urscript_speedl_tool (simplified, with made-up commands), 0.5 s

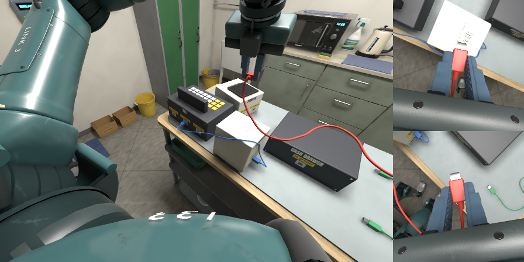R 411 138 180, -6 95 31, 97 -1 23, 17. L 132 157 357, 19 94 30, 85 -1 -53, 17. Base. Head 30 45. Camera 540, 0 71 71, 100 0 0

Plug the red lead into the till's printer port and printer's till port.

right: speedl(in_tool([0.057, -0.026, -0.002, 0.15, -0.10, -0.48]), a=5)
right: rq_move(234)
left: speedl(in_tool([0.012, -0.166, -0.072, 0.05, -0.13, -0.19]), a=5)
left: rq_move(234)
set_base([0.000, 0.000, 0.000])
set_head([0.00, 0.00])
